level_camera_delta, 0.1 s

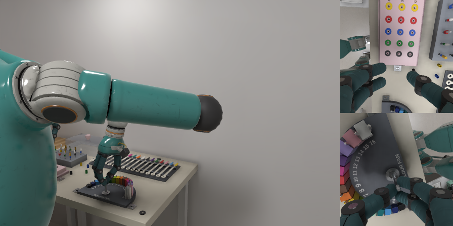R -204 415 798, -21 97 -11, -66 -23 -72, 0, tips 0 -7 146, 12 9 147, -12 5 146. L -439 331 915, -1 100 1, 42 0 91, 29, tips 0 24 146, 12 -22 147, -12 -22 147. Base. Camera 474, 0 23 97, 100 -1 0

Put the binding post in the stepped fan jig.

R500500500t500498500i500501500m500501500 Lt500501499i500500500m500500500
